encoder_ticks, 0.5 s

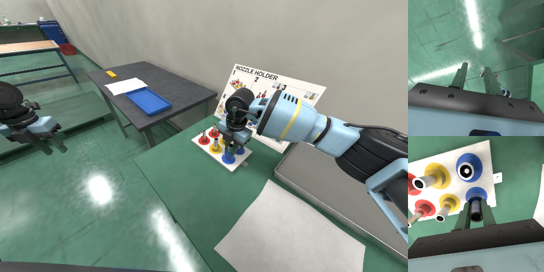R joints 107 20 -82 82 -97 94 -76, 554 -84 67, -1 0 -100, -69 -73 0, 22. L joints 103 74 -71 85 86 -98 25, 479 543 115, -1 0 -100, 27 -96 0, 35. Torso joints 424. Base. Head 3 43. Camera 188 4 478, 73 4 -68, 5 -100 0
3267,2276,1111,2976,940,3115,1184,22,3223,2893,1243,3010,3032,930,2334,35,424,0,0,2048,2080,2536

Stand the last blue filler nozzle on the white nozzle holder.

3251,2276,1102,2972,926,3098,1182,0,3223,2893,1243,3010,3032,930,2334,35,424,0,0,2048,2080,2536
